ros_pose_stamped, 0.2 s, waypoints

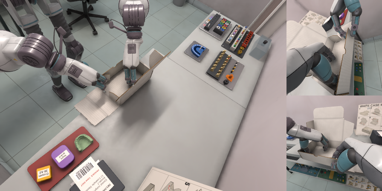R 612 -178 897, 9 57 -82, 100 -5 7, 5, tips 22 48 151, 29 73 153, 6 73 153. L 688 -50 875, 19 10 -98, -57 82 -2, 69, tips 22 -13 153, 30 -102 155, 6 -102 154. Base. Camera 926 -480 1498, -18 50 -85, 80 58 18
right_pose: {position: {x: 0.6115, y: -0.1781, z: 0.8967}, orientation: {x: -0.682, y: -0.666, z: -0.242, w: 0.181}}
right_gripper: {position: 0.0047}
right_thumb: {thumb_x: 0.0216, thumb_y: 0.0477, thumb_z: 0.1509}
right_index: {index_x: 0.0293, index_y: 0.0729, index_z: 0.1530}
right_middle: {middle_x: 0.0062, middle_y: 0.0728, middle_z: 0.1525}
left_pose: {position: {x: 0.6881, y: -0.0496, z: 0.8746}, orientation: {x: -0.299, y: 0.948, z: 0.020, w: 0.105}}
left_gripper: {position: 0.0685}
left_thumb: {thumb_x: 0.0217, thumb_y: -0.0134, thumb_z: 0.1533}
left_index: {index_x: 0.0301, index_y: -0.1023, index_z: 0.1548}
left_middle: {middle_x: 0.0060, middle_y: -0.1022, middle_z: 0.1543}
base: {forward: 0.0000, left: 0.0000, turn_left: 0.000}

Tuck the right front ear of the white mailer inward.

right_pose: {position: {x: 0.6138, y: -0.1816, z: 0.8953}, orientation: {x: -0.681, y: -0.667, z: -0.241, w: 0.182}}
right_gripper: {position: 0.0070}
right_thumb: {thumb_x: 0.0216, thumb_y: 0.0458, thumb_z: 0.1509}
right_index: {index_x: 0.0293, index_y: 0.0724, index_z: 0.1521}
right_middle: {middle_x: 0.0062, middle_y: 0.0753, middle_z: 0.1525}
left_pose: {position: {x: 0.6881, y: -0.0493, z: 0.8675}, orientation: {x: -0.300, y: 0.948, z: 0.015, w: 0.106}}
left_gripper: {position: 0.0656}
left_thumb: {thumb_x: 0.0245, thumb_y: -0.0157, thumb_z: 0.1533}
left_index: {index_x: 0.0290, index_y: -0.1023, index_z: 0.1548}
left_middle: {middle_x: 0.0060, middle_y: -0.1015, middle_z: 0.1543}
base: {forward: -0.0001, left: 0.0000, turn_left: 0.000}
